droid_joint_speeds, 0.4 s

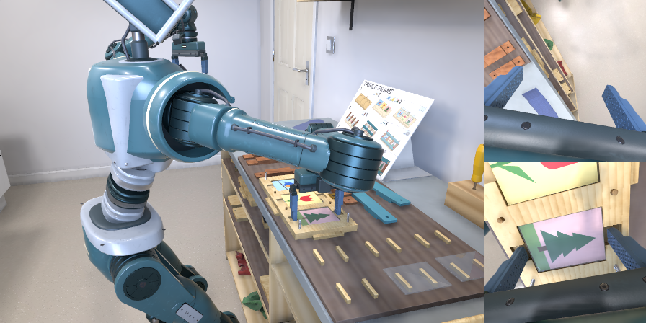R joints 76 66 -92 124 -103 82 -11, 361 -261 39, 0 0 -100, 94 -35 0, 110. L joints 135 76 -97 120 -60 115 -102, 302 331 326, 0 -1 -100, -47 88 -1, 110. Torso joints 378. Base. Camera -243 -872 515, 49 79 -36, 84 -54 -2

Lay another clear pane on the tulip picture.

[0.05, 0.02, 0.05, 0.03, 0.07, 0.07, 0.00, 0.00, 0.00, 0.00, 0.00, 0.00, 0.00, 0.00, 0.00, 0.00, 0.000, 0.000, 0.000, 0.000]
